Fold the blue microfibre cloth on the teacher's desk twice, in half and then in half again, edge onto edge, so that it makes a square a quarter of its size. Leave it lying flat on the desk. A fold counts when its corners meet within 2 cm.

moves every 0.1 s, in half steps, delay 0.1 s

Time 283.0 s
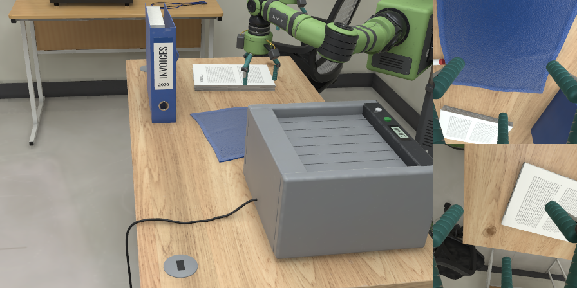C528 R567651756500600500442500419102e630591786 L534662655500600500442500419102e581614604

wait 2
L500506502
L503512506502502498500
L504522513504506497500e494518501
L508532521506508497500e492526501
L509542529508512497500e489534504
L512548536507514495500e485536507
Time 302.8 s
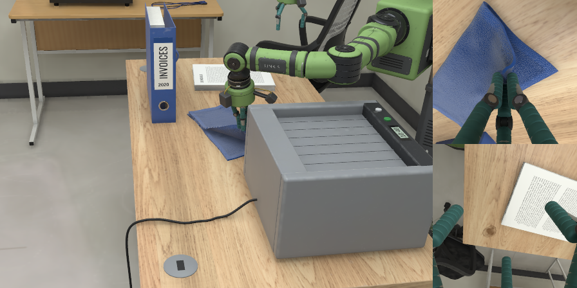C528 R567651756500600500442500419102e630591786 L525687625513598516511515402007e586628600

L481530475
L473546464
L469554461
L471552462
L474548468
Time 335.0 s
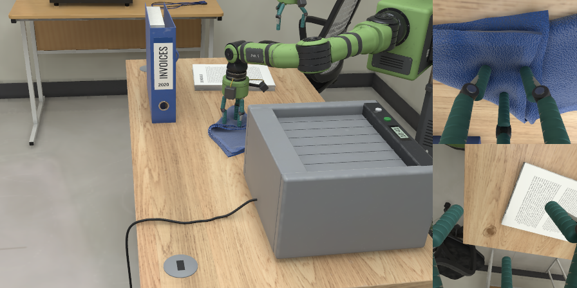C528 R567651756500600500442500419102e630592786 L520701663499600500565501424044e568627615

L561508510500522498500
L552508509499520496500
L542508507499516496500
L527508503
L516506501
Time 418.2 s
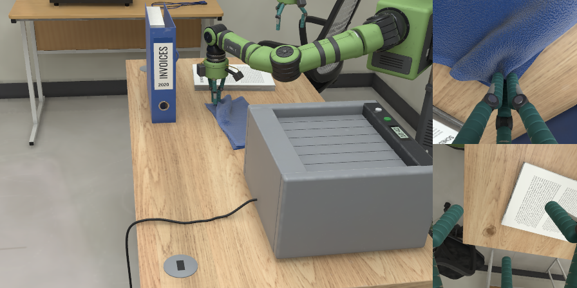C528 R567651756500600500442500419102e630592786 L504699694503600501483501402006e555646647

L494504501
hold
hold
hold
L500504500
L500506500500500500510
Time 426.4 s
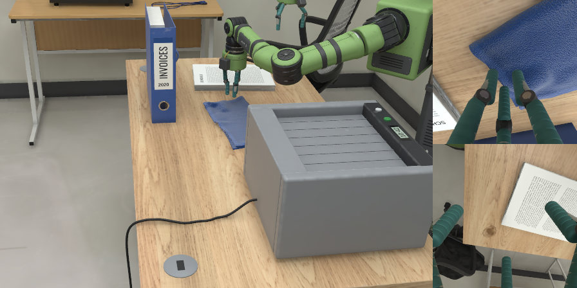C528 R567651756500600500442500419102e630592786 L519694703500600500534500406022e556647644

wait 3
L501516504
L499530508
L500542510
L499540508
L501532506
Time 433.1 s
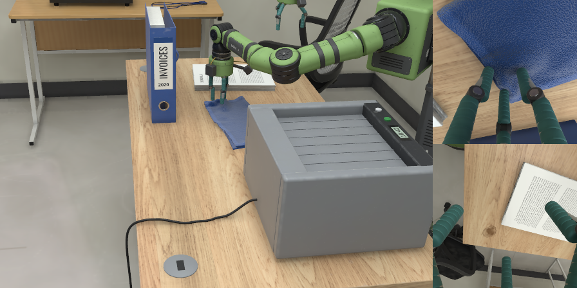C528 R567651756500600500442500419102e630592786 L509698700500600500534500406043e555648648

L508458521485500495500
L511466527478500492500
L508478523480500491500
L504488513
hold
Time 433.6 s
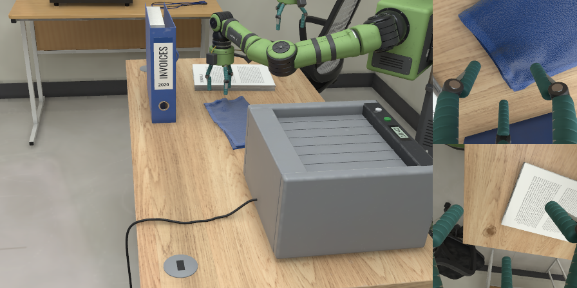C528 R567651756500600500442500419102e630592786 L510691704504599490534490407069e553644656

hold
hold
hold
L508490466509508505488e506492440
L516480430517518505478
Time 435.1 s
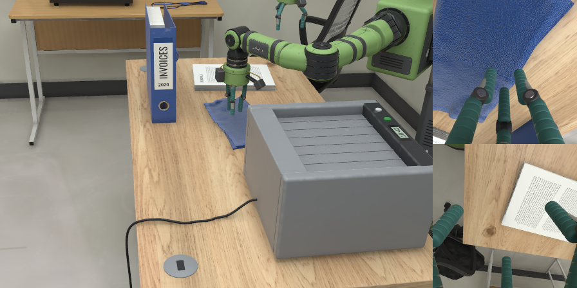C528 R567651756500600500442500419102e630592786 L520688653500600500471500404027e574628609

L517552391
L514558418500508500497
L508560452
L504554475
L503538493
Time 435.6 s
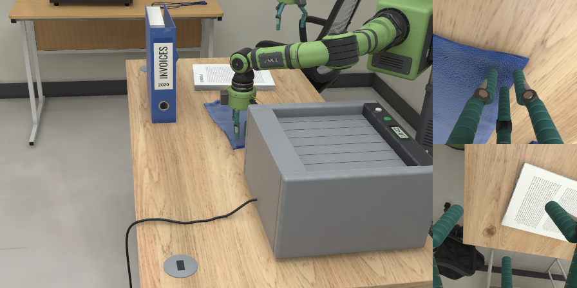C528 R567651756500600500442500419102e630592786 L523698632500600500458500409024e583619602

L502520500500500500493
L503508504
L503502506500500500492
L503502506
L501502506500500500495
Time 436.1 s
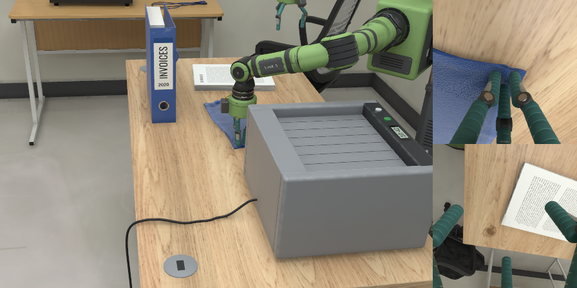C528 R567651756500600500442500419102e630592786 L524702631500600500458500409008e582619603

hold
hold
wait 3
L500500500
L502490500
L502478498
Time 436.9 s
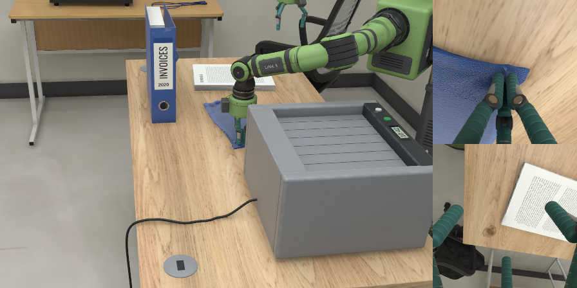C528 R567651756500600500442500419102e630592786 L524702632500600500458500409005e582619603

L503464493
L503458491
L503468493
L501482496
hold
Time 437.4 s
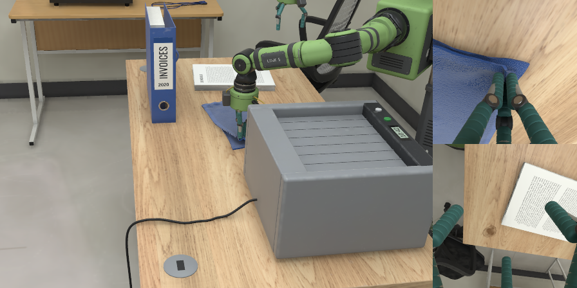C528 R567651756500600500442500419102e630592786 L525696631500600500458500409005e584617602

hold
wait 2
L500498498
L499500496
L498510498
L496520503
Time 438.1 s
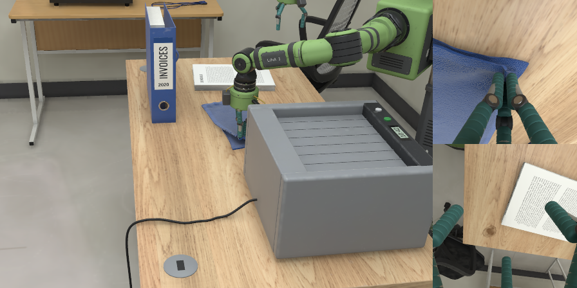C528 R567651756500600500442500419102e630592786 L525696630500600500458500409005e584616601

L495526505
L495522505500500500523
L496506503
L500486502500500500526
L501460504
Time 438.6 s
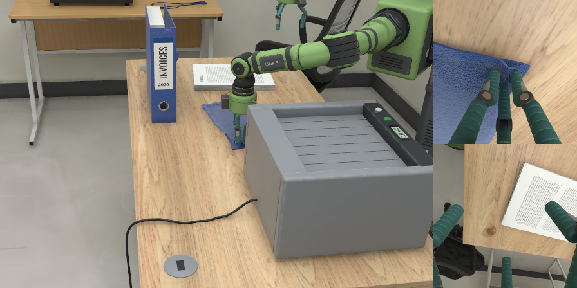C528 R567651756500600500442500419102e630592786 L524699631500600500458500409027e583618602

L498442511500498500508
L494436534500488500500
L488442561500476500506
L486456592500464500500
L483468613500456500505
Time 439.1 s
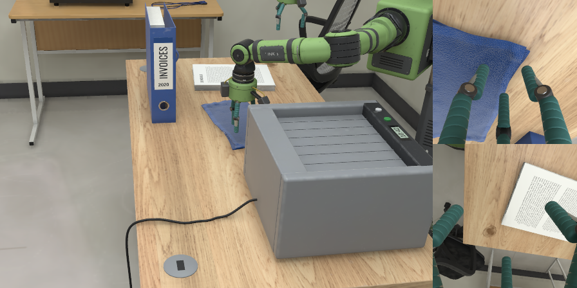C528 R567651756500600500442500419102e630592786 L523689635500600500462500407051e583618602

L480480631500450500500
L480490642500446500505
L479496648500444500500e423580585
L478498650500442500505e422570601
L478500650500444500500
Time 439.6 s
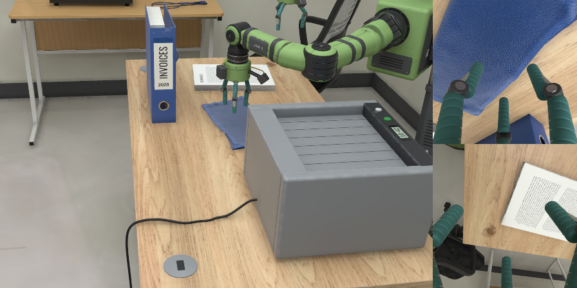C528 R567651756500600500442500419102e630592786 L519685661500600500496500400061e570632613

L478502650498446500500
L479510646494454499500
L480518640487464498500
L480528627483478495500
L481532611481490495503
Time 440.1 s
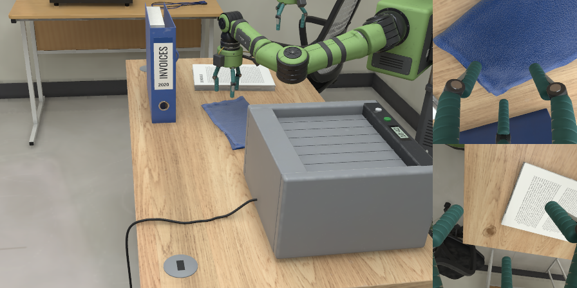C528 R567651756500600500442500419102e630592786 L515686687501600498528498404067e557643638

L487526575
hold
L498504511498502500500
hold
hold
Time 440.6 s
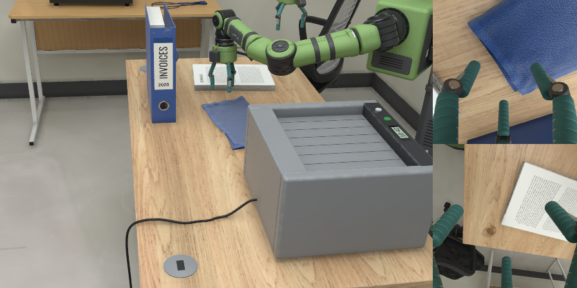C528 R567651756500600500442500419102e630592786 L512690705504599488534488407070e553645657

L500502500
hold
hold
hold
hold
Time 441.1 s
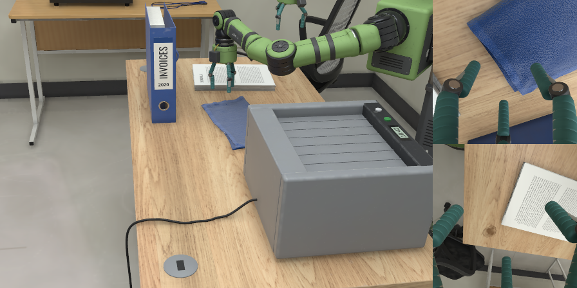C528 R567651756500600500442500419102e630592786 L512690705504599488534488407070e553645657

hold
L500520500500502500500
L500540498500506500500
L500558498
L500562498500506500500
L500560500
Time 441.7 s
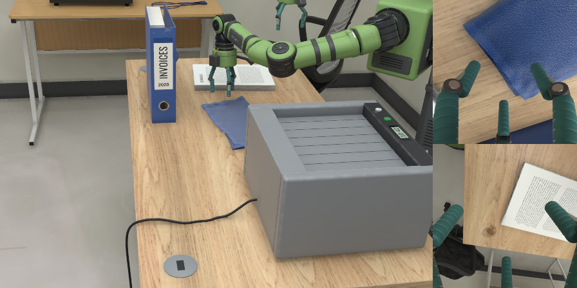C528 R567651756500600500442500419102e630592786 L512695705504599488532488406070e553647657

L500550500
L503534495
L503516491500500500486
L504502487
L505498483500500500490
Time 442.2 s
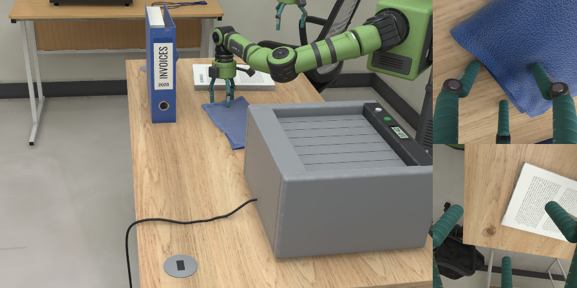C528 R567651756500600500442500419102e630592786 L513704704504599489531488406069e554650656

L505500481500500500490
L505500483500500500490
L505500485498500500490
L503500485498500500490
L503502485498500500490
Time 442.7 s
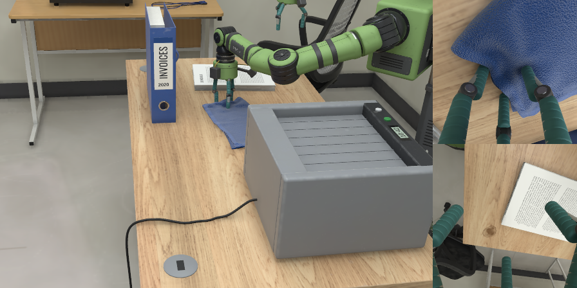C528 R567651756500600500442500419102e630592786 L514704702503599489531488406047e555650653

L503502485500500500490
L504504489500500498490
L503502493500500498490
L500502498502500500490
L500504500500500500490
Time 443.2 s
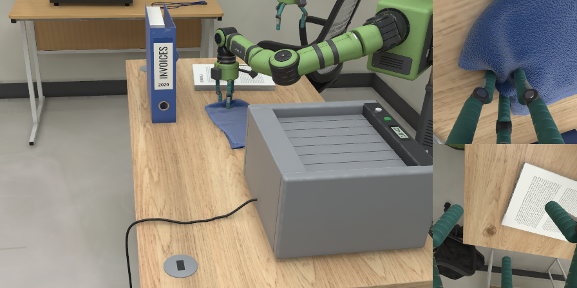C528 R567651756500600500442500419102e630592786 L514703699504599488531488406027e555650651

L498502500500500500490
L500504500500500500491
L498504502500500500493
L498504502502500500494
L498504502502500500494
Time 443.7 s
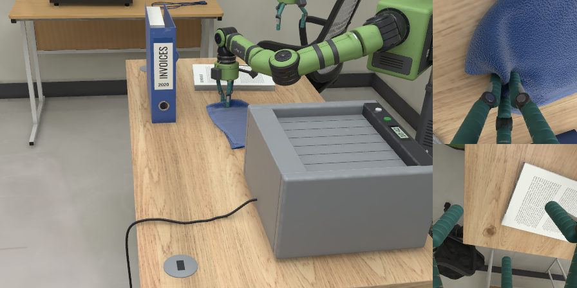C528 R567651756500600500442500419102e630592786 L514703699504599488531487406011e555650651

L498504502502500500495
hold
L500500500
L501478496504500501500
L502458489507500503500e499478472
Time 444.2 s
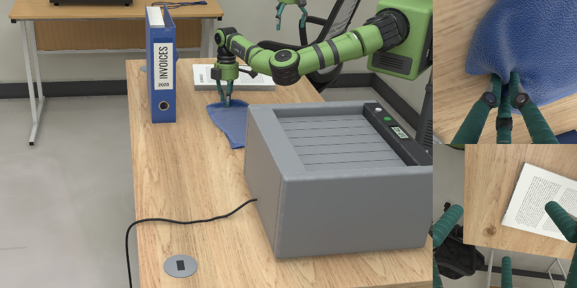C528 R567651756500600500442500419102e630592786 L514703699504599488531488406010e555650651

L502456489
L503470493
hold
hold
hold
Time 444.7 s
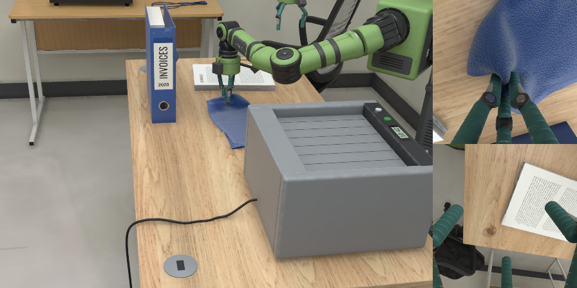C528 R567651756500600500442500419102e630592786 L515697697502600491531491405010e555647647

hold
L505472483506502501500
L512446465511502502500
L517422444515500505500
L523416433517500505500
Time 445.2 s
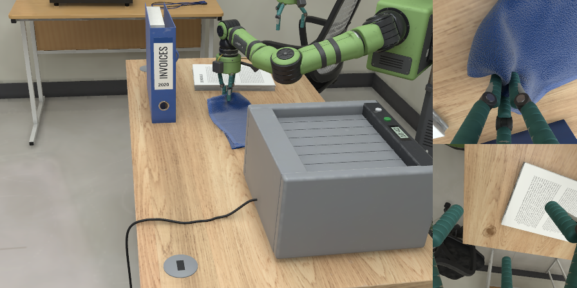C528 R567651756500600500442500419102e630592786 L515696696502600492530492405010e556646644

L527424422515500503500
L530436416513500502500
L532456405508500501500
L533472399506500501500
L533492399
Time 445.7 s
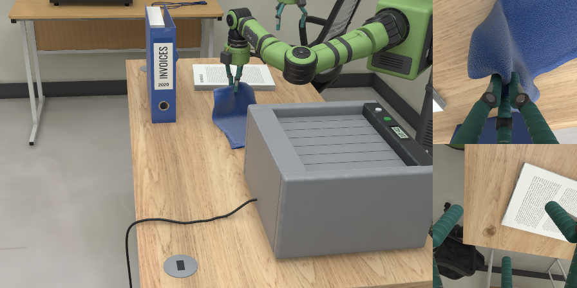C528 R567651756500600500442500419102e630592786 L521680680499600503531503405010e563638624

L534508403504500501500
L529526414
L525536424504500501500
L517530448
hold
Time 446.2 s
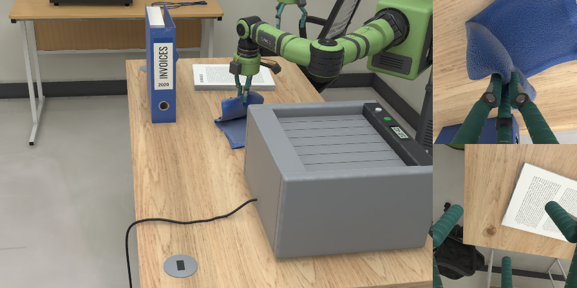C528 R567651756500600500442500419102e630592786 L527682661498600506531506405010e576625607

hold
hold
hold
hold
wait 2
L505518481
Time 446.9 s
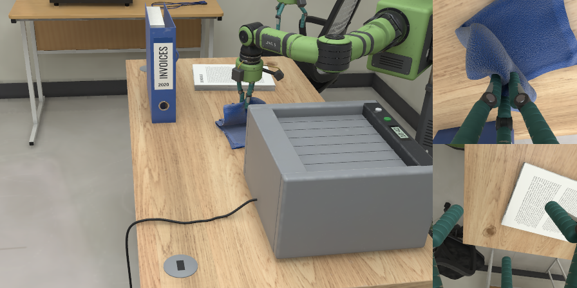C528 R567651756500600500442500419102e630592786 L528684658498600507531507405010e579622605

L511534461
L517552446
L519556446
L516558453
L511552461
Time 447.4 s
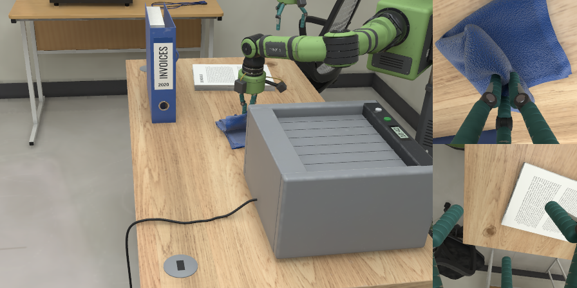C528 R567651756500600500442500419102e630592786 L531692650498600507531507405010e583617602

L508538474
hold
hold
hold
hold
L500490500
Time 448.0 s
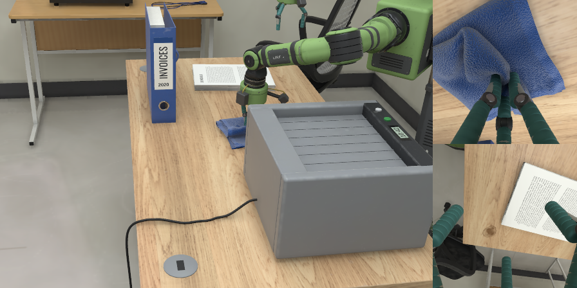C528 R567651756500600500442500419102e630592786 L532697646498600507531507405010e585615602

L500480498
L503476493
L504484489
L506502487
L503516485
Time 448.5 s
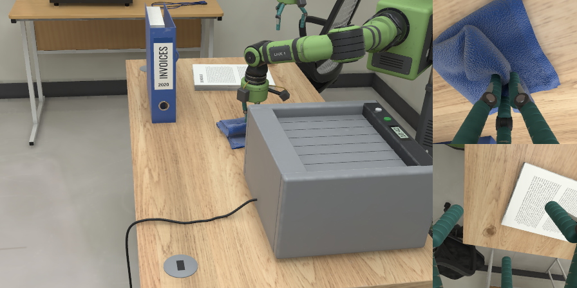C528 R567651756500600500442500419102e630592786 L532694645498600507531507405010e586614601

L502520489
hold
hold
hold
hold
L500502500
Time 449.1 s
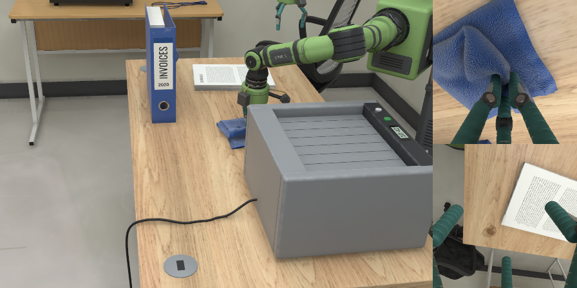C528 R567651756500600500442500419102e630592786 L533697643498600507531507405010e586613601

L500502500500500500518
L500498498498500498500
L501492496496500499527
L504488487493500497500
L508490476491500497520e509498494
L512494463491500497500
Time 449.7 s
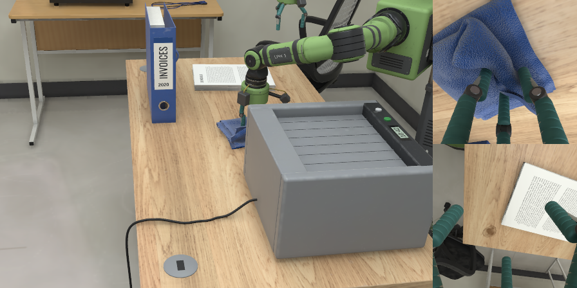C528 R567651756500600500442500419102e630592786 L533697643498600505531506405039e586613601

L514500455491500497526
L517506448
L519508444498500498512
L519506444
L517498446
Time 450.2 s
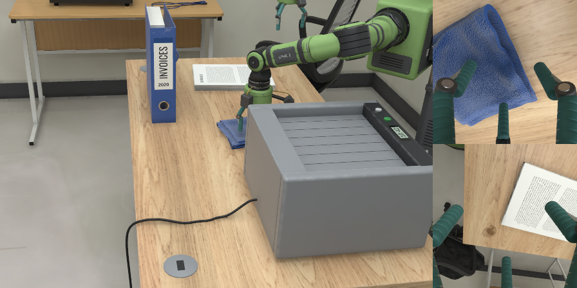C528 R567651756500600500442500419102e630592786 L536696634500600500531500405082e590611599

L513478457
L508454474500500500503
L501426496
L497410519
L501408542500500500503
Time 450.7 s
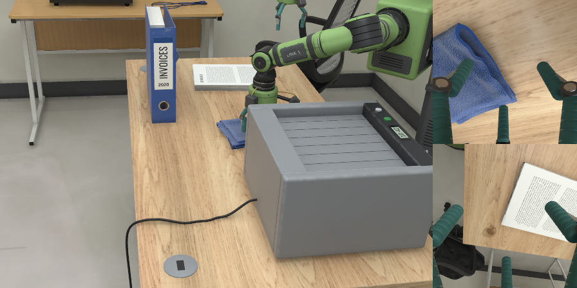C528 R567651756500600500442500419102e630592786 L538691626500600500531500405084e595605598

L509418561498500500504
L523440583
L536460601
L544478612
L549486617
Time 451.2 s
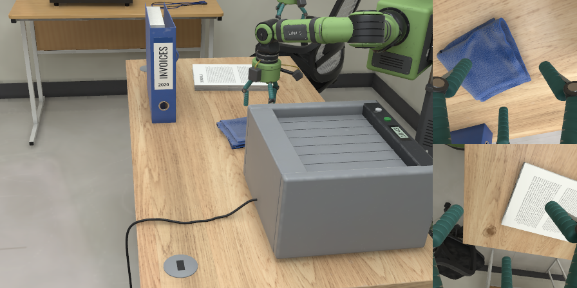C528 R567651756500600500442500419102e630592786 L540676639500600499531500405088e596603598

L551488619
L551488619502500500503
L553488619
L551488619
L551488619
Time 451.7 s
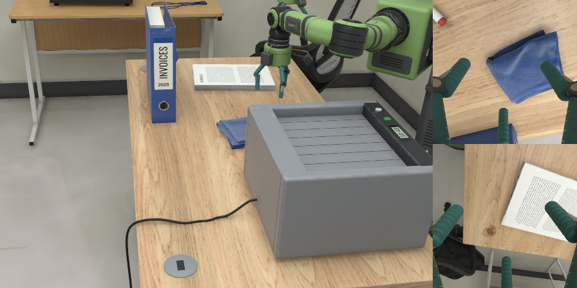C528 R567651756500600500442500419102e630592786 L551673663500600499530500405091e585612602

L548488611e399644595
L533490582
L518494546
hold
hold
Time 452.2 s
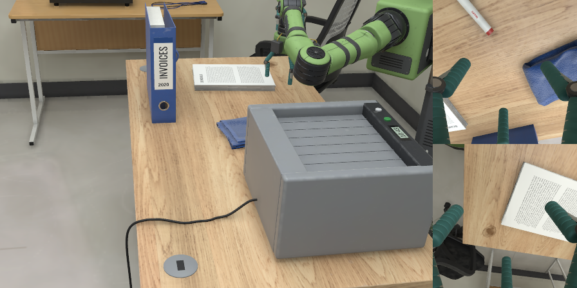C528 R567651756500600500442500419102e630592786 L559670682500600500531500405091e568635616

hold
hold
hold
hold
hold
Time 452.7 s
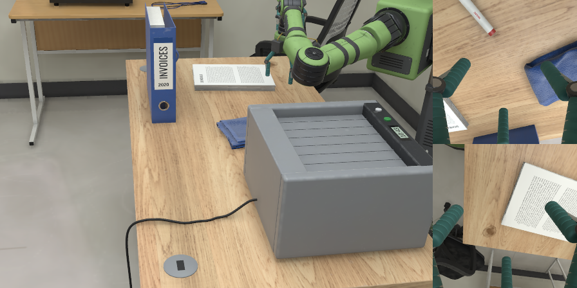C528 R567651756500600500442500419102e630592786 L559670683500600500530500405091e568636617

hold
hold
hold
hold
hold
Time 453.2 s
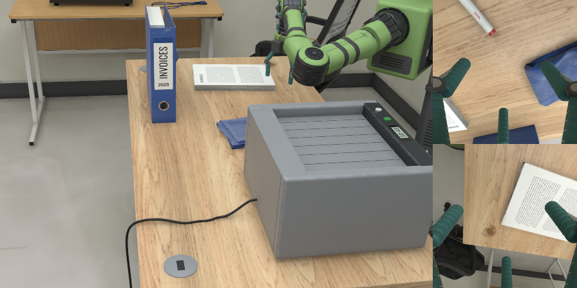C528 R567651756500600500442500419102e630592786 L559670683500600500530500405091e568636617

hold
hold
hold
hold
hold
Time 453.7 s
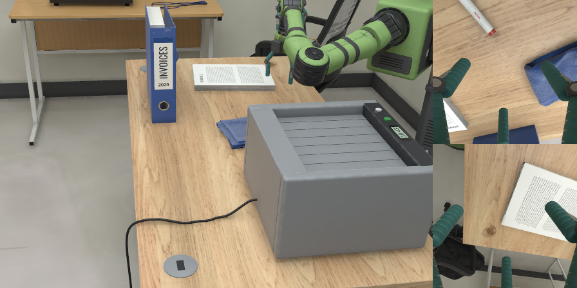C528 R567651756500600500442500419102e630592786 L559670683500600500530500405091e568636617

done
